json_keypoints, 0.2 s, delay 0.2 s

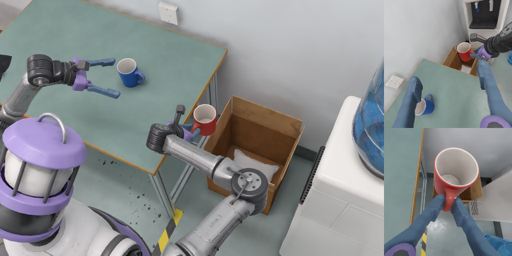R 562 -65 114, 66 -13 -74, -20 -98 0, 13. L 509 157 355, 58 -61 -53, -78 -61 -15, 100. Camera 1 -455 1296, 41 29 -86, 46 -89 -8
{"right": {"points": [483.0, -49.1, 203.0, 565.4, -48.7, 114.3, 558.8, -81.2, 114.1]}, "left": {"points": [439.3, 231.0, 418.6, 462.4, 120.6, 345.9, 555.8, 194.0, 363.3]}}

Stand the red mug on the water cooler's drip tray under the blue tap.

{"right": {"points": [509.2, -138.0, 181.7, 590.3, -151.2, 93.7, 584.8, -170.4, 93.7]}, "left": {"points": [439.0, 230.7, 418.8, 462.2, 120.4, 346.0, 555.5, 193.8, 363.6]}}
